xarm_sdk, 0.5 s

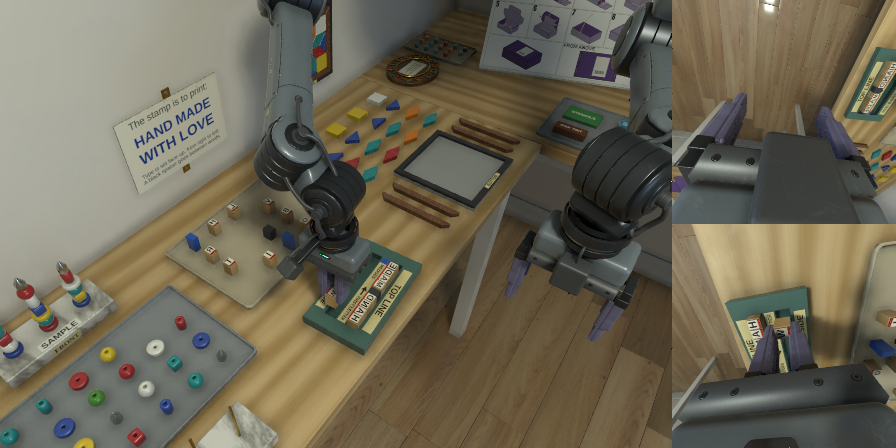R 387 -56 73, 0 0 -100, 8 -100 0, 19. L 330 240 216, 0 0 -100, 0 -100 0, 94. Base. Camera 778 247 725, -56 -43 -71, -60 80 -1
right.set_servo_cartesian([387.0, -55.6, 72.6, -179.8, 0.1, 4.6])
right.set_gripper_position(170)
left.set_servo_cartesian([329.9, 240.2, 215.7, -180.0, 0.0, 0.0])
left.set_gripper_position(850)
base.move(0.0, 0.0, 0.0)

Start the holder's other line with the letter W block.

right.set_servo_cartesian([387.6, -55.4, 61.8, -179.8, -0.1, 4.3])
right.set_gripper_position(98)
left.set_servo_cartesian([329.6, 240.0, 215.6, -180.0, 0.0, 0.0])
base.move(-0.2, -0.1, 0.0)
